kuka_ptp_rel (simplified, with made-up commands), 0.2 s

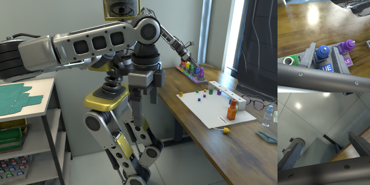R joints 33 101 -15 128 -71 99 -146, 281 -370 287, 0 0 -100, 0 100 0, 110. L joints 62 116 -108 100 13 8 -104, 288 612 98, 73 11 -68, 16 -99 1, 38. Torso joints 387. Base. Camera 451 -810 569, -36 82 -44, 92 38 -3

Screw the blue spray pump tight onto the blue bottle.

L: PTP_REL {A1 -12.76, A2 -1.82, A3 13.40, A4 8.64, A5 11.76, A6 -24.08, A7 9.94}
